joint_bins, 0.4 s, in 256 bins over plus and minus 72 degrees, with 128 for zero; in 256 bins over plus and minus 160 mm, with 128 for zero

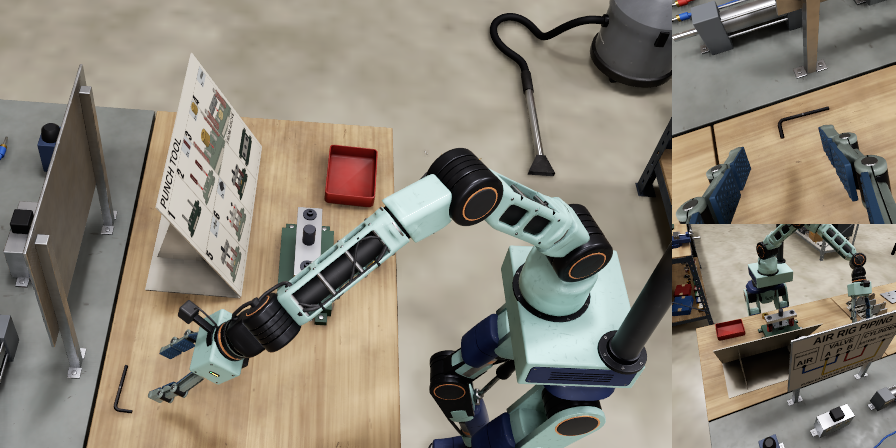R joints -19 43 12 76 -52 39 -114, 734 230 1058, 62 -12 -78, -12 -99 5, 70. Torso joints 397. Base. Camera 558 991 2410, -6 -63 -77, -100 0 8

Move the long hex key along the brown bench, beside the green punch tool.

136 140 136 107 135 131 109 129 128 128 128 128
